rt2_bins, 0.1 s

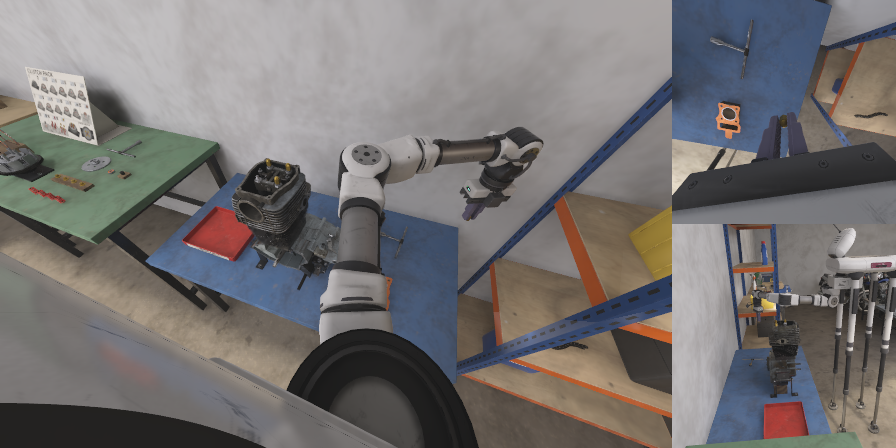R 802 -179 304, 0 1 -100, 45 -89 -1, 11. Base. Head 21 50. Camera 242 28 795, 60 23 -77, 36 -93 0

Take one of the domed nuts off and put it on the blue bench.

0 136 122 108 128 127 110 255 128 128 128 128 128
